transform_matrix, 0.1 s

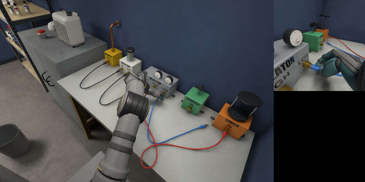R 607 187 48, 63 -1 -77, 0 -100 1, 5, tips 3 34 103, 18 50 104, 3 53 104. Base. Camera 61 -100 651, 55 47 -69, 67 -74 3
matrix: 0.773 0.000 0.634 0.607 0.006 -1.000 -0.007 0.187 0.634 0.009 -0.773 0.048; gripper: 0.005; thumb: 0.003 0.034 0.103; index: 0.018 0.050 0.104; middle: 0.003 0.053 0.104
base: 0.000 0.000 0.000

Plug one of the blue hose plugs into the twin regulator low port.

matrix: 0.767 0.005 0.641 0.608 0.009 -1.000 -0.003 0.186 0.641 0.008 -0.767 0.048; gripper: 0.000; thumb: 0.014 0.046 0.100; index: 0.017 0.045 0.102; middle: 0.004 0.048 0.103
